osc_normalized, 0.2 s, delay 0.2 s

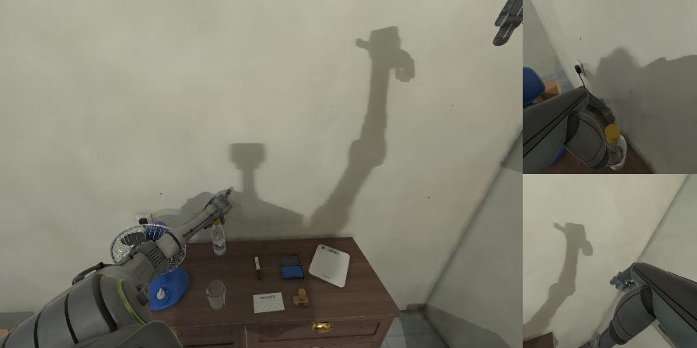R 774 31 1767, 34 21 -92, 94 -2 34, 114, tips 18 -13 147, 25 124 148, 5 125 149, -15 125 145, -33 123 122. L 582 792 1012, 44 15 -89, 45 -89 7, 47, tips 18 -23 148, 28 -87 149, 8 -88 149, -12 -48 78, -25 -47 71. Camera 126 66 1676, 67 60 -43, 67 -74 0

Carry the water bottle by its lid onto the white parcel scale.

[0.000, 0.000, 0.000, 0.000, 0.000, 0.000, -1.00, 0.000, 0.000, 0.000, 0.000, 0.000, 0.000, 0.000, 0.000, 0.000, 0.000, 0.000, 0.000, 0.000, 0.000, 0.000, 0.000, 0.000, 0.000, 0.000, 0.000, 0.000, 0.69, 0.001, -0.045, 0.000, 0.000, 0.044, -0.001, 0.000, 0.044, -0.001, 0.000, 0.000, 0.000, 0.000, 0.000, 0.000]
